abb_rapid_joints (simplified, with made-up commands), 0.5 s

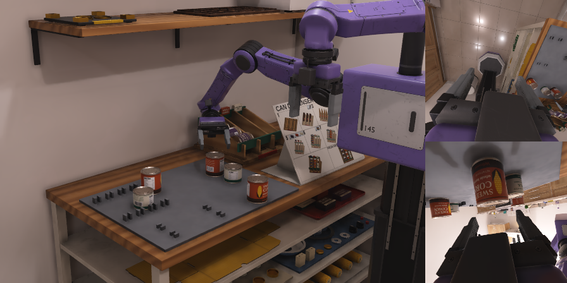R joints 143 65 -72 72 96 -128 61, 199 -618 1004, 53 71 -47, -80 60 -1, 86. L joints 152 -8 38 68 21 -103 71, 489 -17 1288, 0 0 -100, 0 -100 0, 94. Torso joints 840. Base. Camera 1450 620 1599, -67 -67 -31, -71 70 1
T_ROB_R: MoveAbsJ [143.0,64.7,-71.6,72.0,96.1,-128.5,61.3], v10, fine, tool0;
T_ROB_R: g_MoveTo 85.6;
T_ROB_L: MoveAbsJ [152.4,-8.1,38.1,68.1,21.2,-102.9,70.5], v10, fine, tool0;
T_ROB_L: g_MoveTo 94.0;
Set_torso [839.5];
Set_base [0.0,0.0,0.0];

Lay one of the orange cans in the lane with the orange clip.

T_ROB_R: MoveAbsJ [134.8,74.8,-58.1,63.6,87.8,-121.0,58.9], v150, fine, tool0;
T_ROB_L: MoveAbsJ [152.4,-8.0,38.1,68.1,21.3,-103.0,70.5], v10, fine, tool0;
Set_torso [838.7];
